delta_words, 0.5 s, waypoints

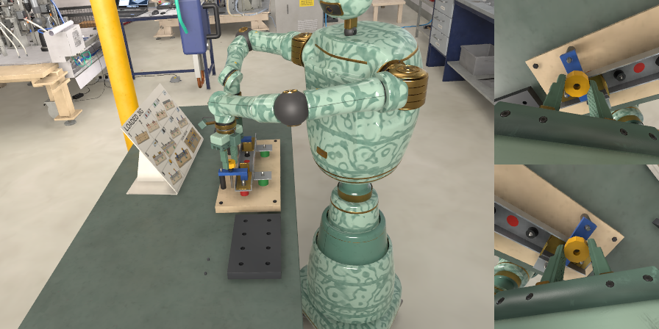R -100 707 1471, 0 100 0, -67 0 74, 35. L -113 708 1231, 0 100 0, 61 0 79, 35. Base. Camera 1693, -4 50 86, 100 8 0

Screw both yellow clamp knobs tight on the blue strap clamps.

R down 1 away 1 cw 62 close 35 L left 1 down 1 near 1 cw 62 close 35 B500500500
